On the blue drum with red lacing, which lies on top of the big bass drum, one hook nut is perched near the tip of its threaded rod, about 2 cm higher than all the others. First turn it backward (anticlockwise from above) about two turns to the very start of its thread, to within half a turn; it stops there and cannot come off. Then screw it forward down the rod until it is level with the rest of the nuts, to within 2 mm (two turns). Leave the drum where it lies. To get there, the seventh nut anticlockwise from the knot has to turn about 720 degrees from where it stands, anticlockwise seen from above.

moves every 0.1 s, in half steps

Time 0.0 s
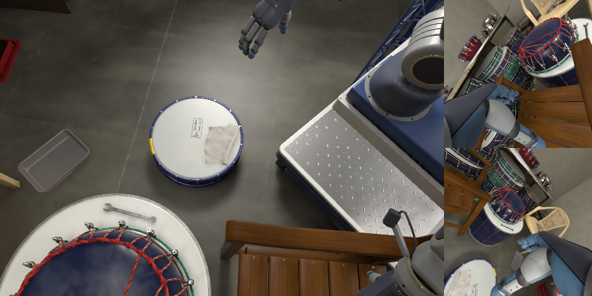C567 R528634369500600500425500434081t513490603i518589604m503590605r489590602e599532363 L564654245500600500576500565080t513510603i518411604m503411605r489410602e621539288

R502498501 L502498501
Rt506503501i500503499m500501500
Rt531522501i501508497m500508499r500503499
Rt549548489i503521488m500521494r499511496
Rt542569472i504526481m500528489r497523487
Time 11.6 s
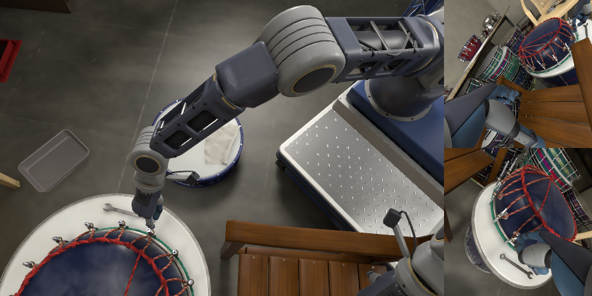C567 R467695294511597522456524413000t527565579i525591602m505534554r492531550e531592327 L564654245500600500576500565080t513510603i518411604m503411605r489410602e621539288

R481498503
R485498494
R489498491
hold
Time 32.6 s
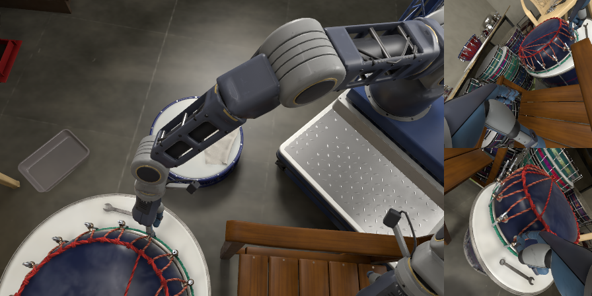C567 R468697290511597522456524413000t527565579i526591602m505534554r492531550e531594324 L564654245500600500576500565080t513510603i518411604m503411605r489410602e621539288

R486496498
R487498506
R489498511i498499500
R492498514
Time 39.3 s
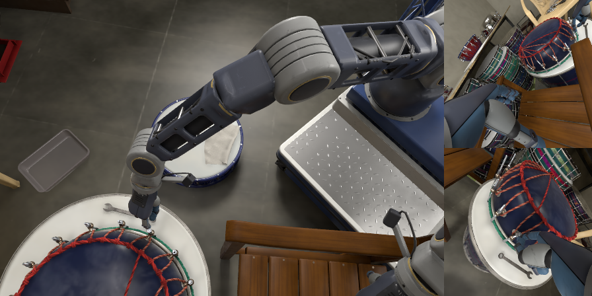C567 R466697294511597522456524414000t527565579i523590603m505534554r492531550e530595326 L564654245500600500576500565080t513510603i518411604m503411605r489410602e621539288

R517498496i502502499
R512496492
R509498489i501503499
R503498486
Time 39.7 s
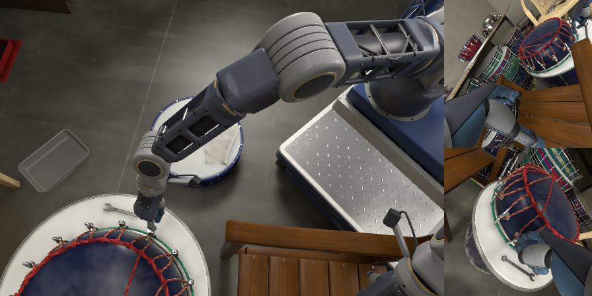C567 R469697292511597522456524413000t527565579i525590603m505534554r492531550e531593325 L564654245500600500576500565080t513510603i518411604m503411605r489410602e621539288

R497498486i501504499
R492498488i500503499
R488498493i499502499
R486496498i499502499
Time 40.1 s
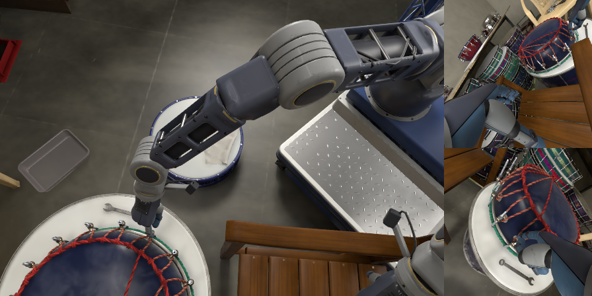C567 R467697290511597522456524413000t527565579i526594601m505534554r492531550e531595323 L564654245500600500576500565080t513510603i518411604m503411605r489410602e621539288

R487498506i498500500
R490498509
R493498512i498498501
R498498516
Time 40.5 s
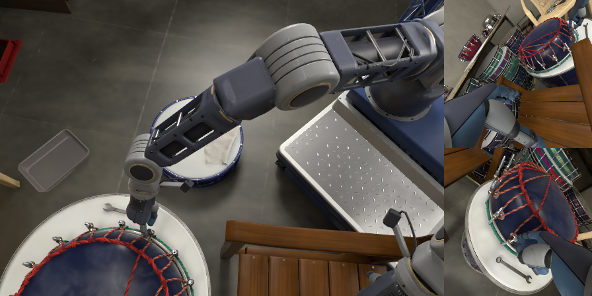C567 R465697291511597522456524413000t527565579i524596601m505534554r492531550e530597324 L564654245500600500576500565080t513510603i518411604m503411605r489410602e621539288

R505498515i500497501
R510498513
R514498508i501496501
R518498503
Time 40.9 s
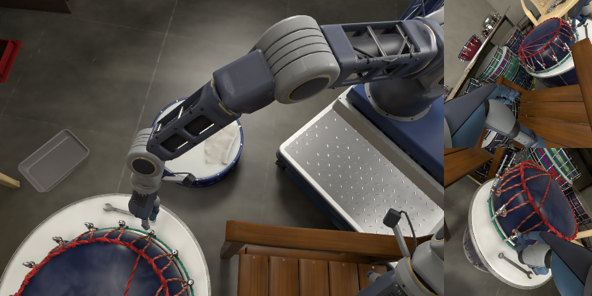C567 R466698294511597522456524414000t527565579i522592602m505534554r492531550e530595326 L564654245500600500576500565080t513510603i518411604m503411605r489410602e621539288

R517498496
R515498491i502500500
R510498487i502501500
R504498484i501502500
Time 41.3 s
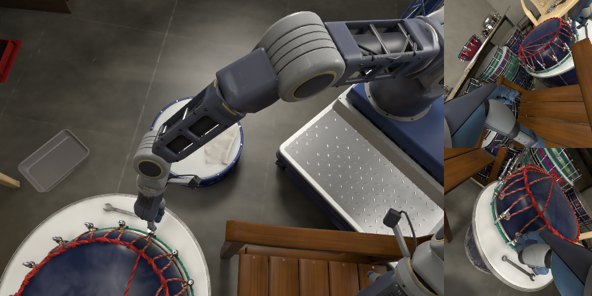C567 R469698292511597522456524413000t527565579i524589603m505534554r492531550e531593325 L564654245500600500576500565080t513510603i518411604m503411605r489410602e621539288

R497498486
R491498490i499502499
R488498493
R486496498
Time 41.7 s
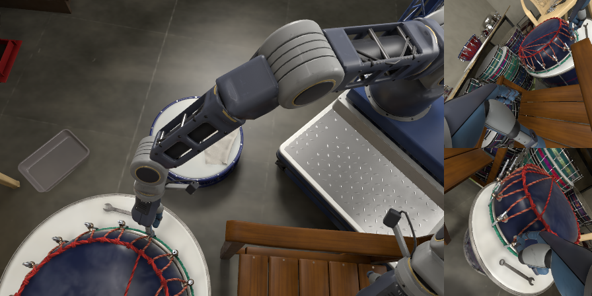C567 R468698290511597522456524413000t527565579i525592602m505534554r492531550e531595323 L564654245500600500576500565080t513510603i518411604m503411605r489410602e621539288

R485498505
R487498510
R494498515i498499501
R500498517
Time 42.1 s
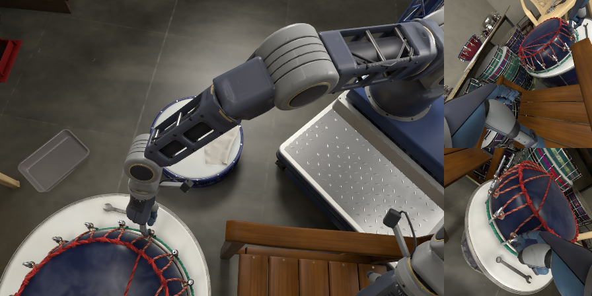C567 R465698291511597522456524413000t527565579i524595601m505534554r492531550e530597324 L564654245500600500576500565080t513510603i518411604m503411605r489410602e621539288

R505498515i499497501
R510498513
R514498508i501496501
R516498502
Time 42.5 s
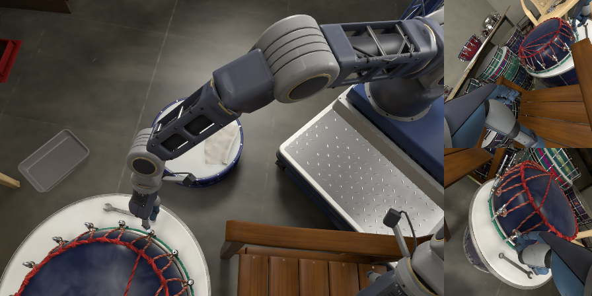C567 R466698294511597522456524414000t527565579i522592602m505534554r492531550e530595326 L564654245500600500576500565080t513510603i518411604m503411605r489410602e621539288

R517498496
R515498491i502501500
R510498487
R502498484
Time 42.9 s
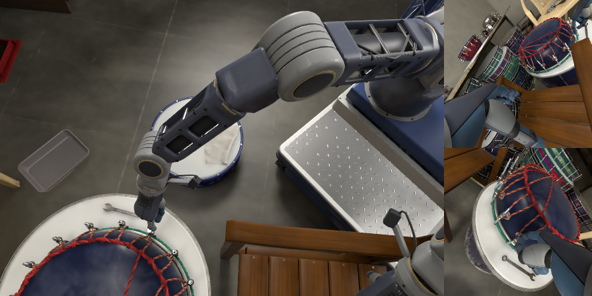C567 R469698292511597522456524413000t527565579i524589603m505534554r492531550e531593325 L564654245500600500576500565080t513510603i518411604m503411605r489410602e621539288

R497498486i501503499
R491498490i500503499
R488498493i500502499
R486496498i499502499
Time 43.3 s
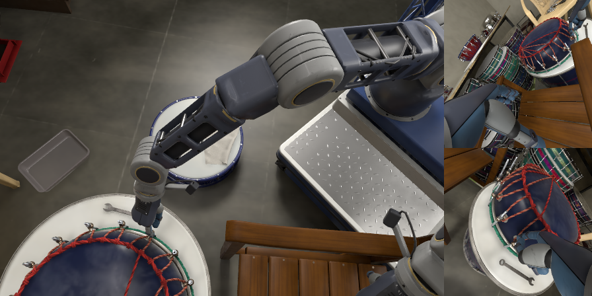C567 R468698290511597522456524413000t527565579i526592602m505534554r492531550e531595324 L564654245500600500576500565080t513510603i518411604m503411605r489410602e621539288

R487498506
R489498511i498500500
R492498514i498499501
R498498516
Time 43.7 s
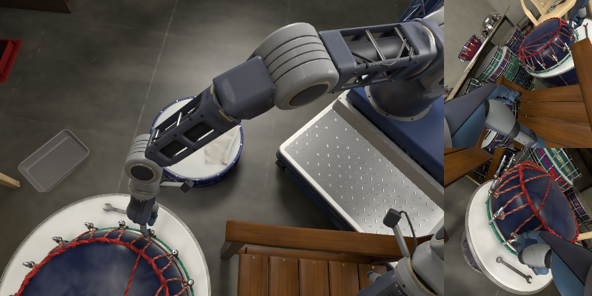C567 R465698291511597522456524413000t527565579i525595601m505534554r492531550e530597325 L564654245500600500576500565080t513510603i518411604m503411605r489410602e621539288

R501498513
Ri499497501
Ri500497501
R503498499i500497501
Ri501497501
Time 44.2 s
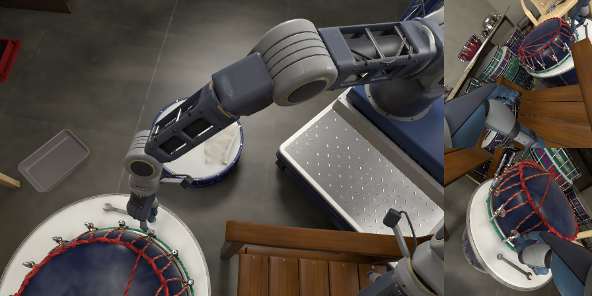C567 R465698293511597522456524414000t527565579i523592602m505534554r492531550e530596326 L564654245500600500576500565080t513510603i518411604m503411605r489410602e621539288

hold
R504498502i502498501
R507498505
R512498507
R516498504i502500500
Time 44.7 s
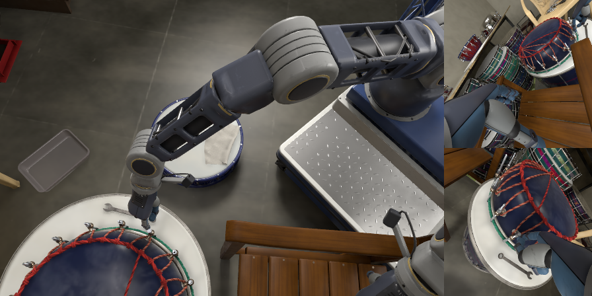C567 R466698294511597522456524414000t527565579i523591603m505534554r492531550e530595326 L564654245500600500576500565080t513510603i518411604m503411605r489410602e621539288

R517498500i503500500
R516498493
R511496489i501502499
R506498485i499502499
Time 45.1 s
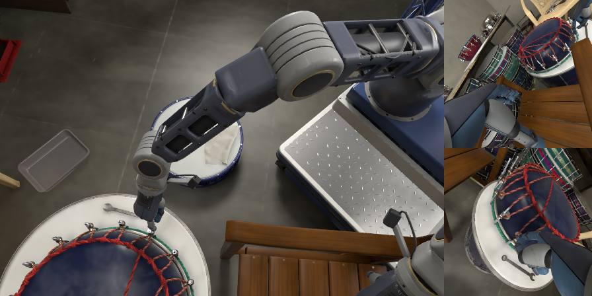C567 R469698293511597522456524413000t527565579i525590603m505534554r492531550e531593326 L564654245500600500576500565080t513510603i518411604m503411605r489410602e621539288

R501498487
R494498489i499502499
R489498491i499502499
R486498497
